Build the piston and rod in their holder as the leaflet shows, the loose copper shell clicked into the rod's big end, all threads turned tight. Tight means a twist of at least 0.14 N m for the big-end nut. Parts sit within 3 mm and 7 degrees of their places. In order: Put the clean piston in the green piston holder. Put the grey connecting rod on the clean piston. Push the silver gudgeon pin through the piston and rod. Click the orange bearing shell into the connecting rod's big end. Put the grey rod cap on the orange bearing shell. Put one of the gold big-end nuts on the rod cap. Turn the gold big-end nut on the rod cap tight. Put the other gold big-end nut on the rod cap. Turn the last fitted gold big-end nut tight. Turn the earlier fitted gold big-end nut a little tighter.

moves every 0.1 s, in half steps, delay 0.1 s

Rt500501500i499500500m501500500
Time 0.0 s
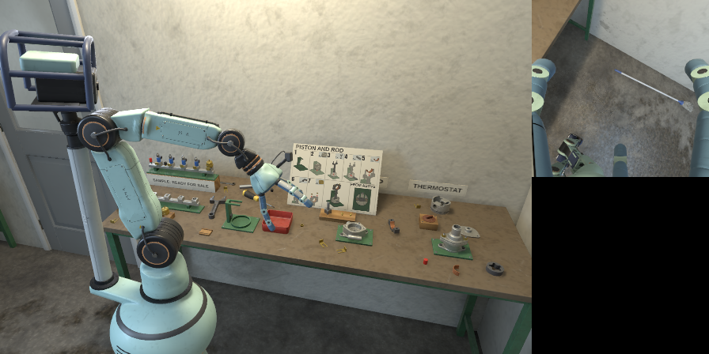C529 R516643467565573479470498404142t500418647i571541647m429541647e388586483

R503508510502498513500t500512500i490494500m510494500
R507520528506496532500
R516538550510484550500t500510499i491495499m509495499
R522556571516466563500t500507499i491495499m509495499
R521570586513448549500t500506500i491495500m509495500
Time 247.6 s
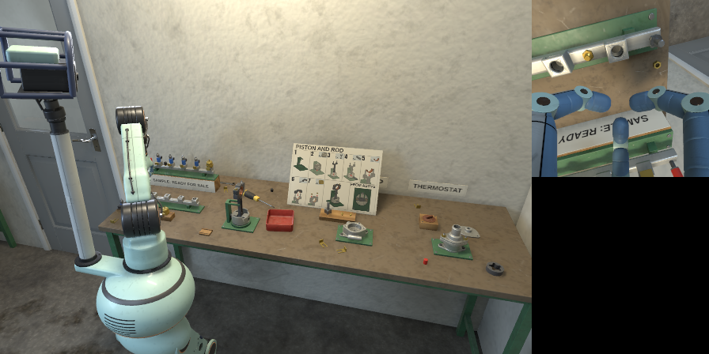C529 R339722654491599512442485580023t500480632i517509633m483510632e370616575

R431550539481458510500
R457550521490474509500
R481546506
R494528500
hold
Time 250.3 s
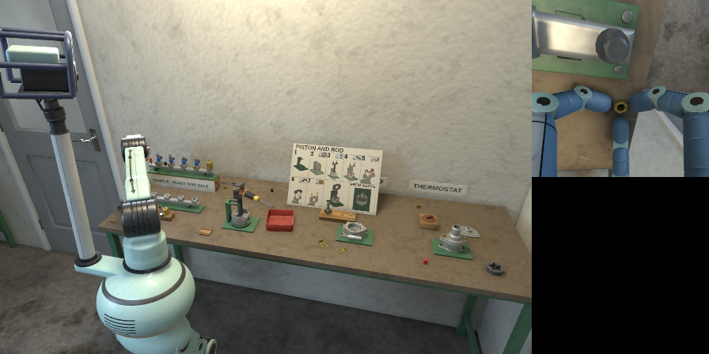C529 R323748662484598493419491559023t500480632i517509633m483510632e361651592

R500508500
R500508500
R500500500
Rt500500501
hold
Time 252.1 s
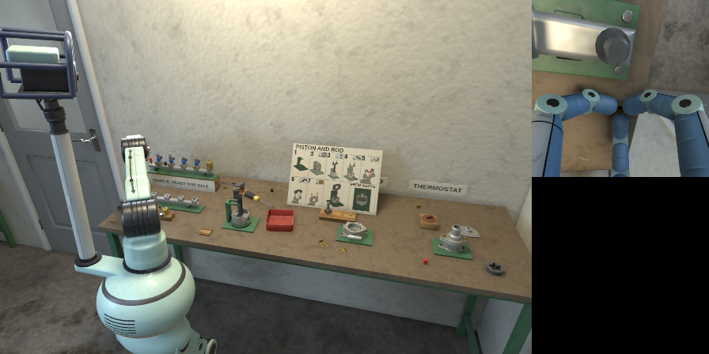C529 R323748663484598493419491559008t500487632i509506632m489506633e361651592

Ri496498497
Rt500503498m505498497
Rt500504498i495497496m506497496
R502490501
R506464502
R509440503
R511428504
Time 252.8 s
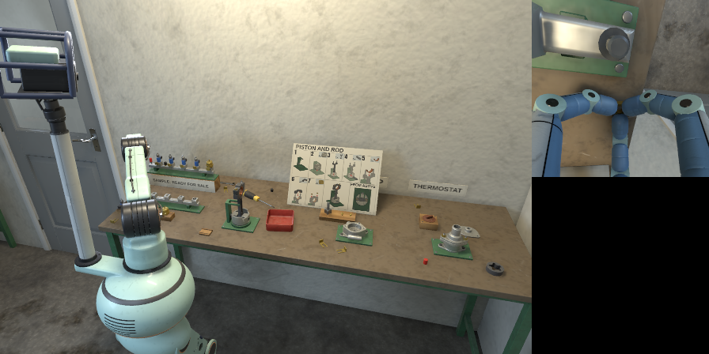C529 R324745663484598493419491559008t500488632i509506632m489506632e361649591

R523428500504498499500
R545434486517492495500
R570444469529484491500
R594454456538476488500
R607464448541470485500
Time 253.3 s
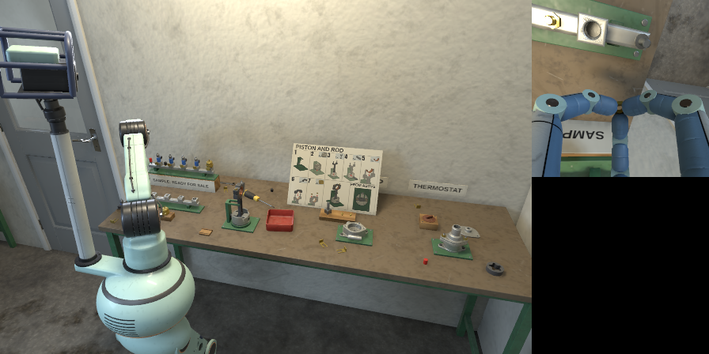C529 R334727661487599504416487552008t500488632i509506632m489506632e367627583

R611466443539468484500
R611468443533468484500
R610468445527472484500
R610468447520478484500
R609468449514484484500
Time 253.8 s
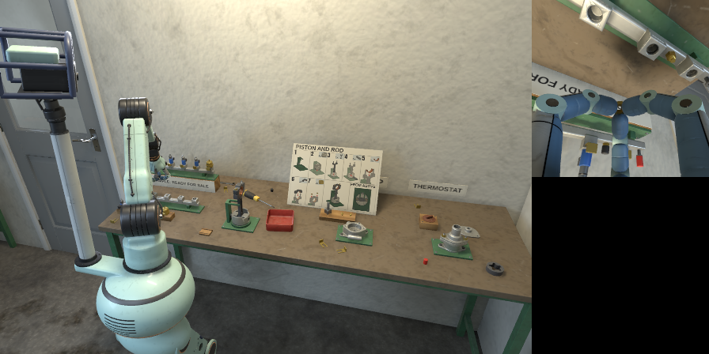C529 R364716647494593536403486520008t500488632i509506632m489506632e382600560

R609468449510488484500
R608466451505490485500
R608466451503494484500
R608468451499496485500
R608466453495496485500
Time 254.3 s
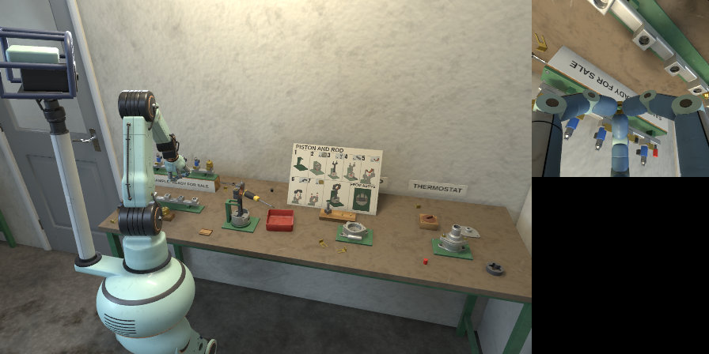C529 R394706633502589545400499508008t500488632i509506632m489506632e392589542

R609464454490496486500
R609464454486496487500
R609466454481494487500i495496496m507497495
R609466455474490491500
R611464456466486494500
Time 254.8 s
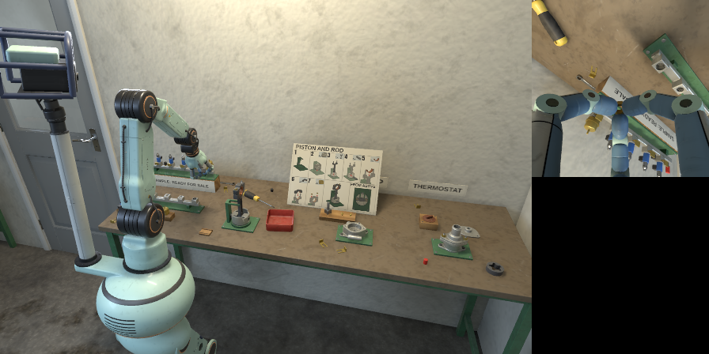C529 R424697619511592537401512501008t500488632i509506632m489506632e396586530

R610462458460484501500
R612462459451484506500
R611466461447482513500
R609470462449482518500
R590484466457486519500
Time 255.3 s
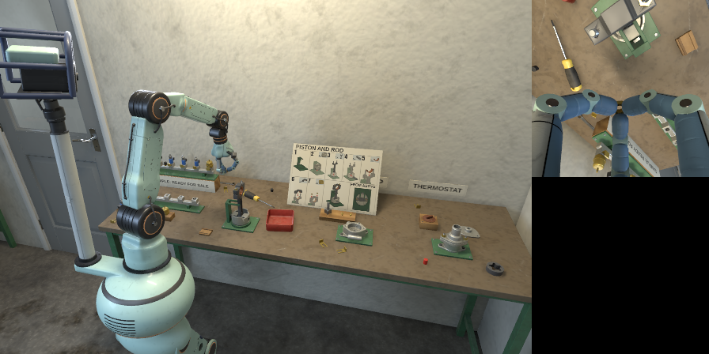C529 R454687606505600500402505482008t500487632i510505632m489506632e406590538

R554512479475494512500
R522524493487498506500
R505514498
R500504500
hold
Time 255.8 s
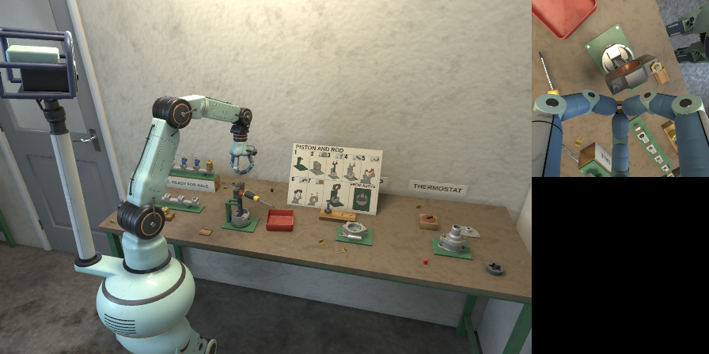C529 R467688600495598479404490476008t500487632i510505632m489506632e418598548

hold
R503514497503508499500
R507526492504514501500
R507528492502512501500
R503522497502508501500
R500512500
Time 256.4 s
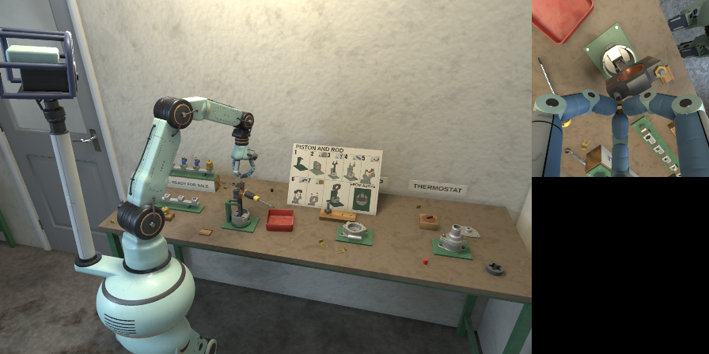C529 R468692598494598481402490482008t500487632i510505632m489506632e419598548

R500504500
hold
hold
R500502500
R500506500m506496495
R501508498
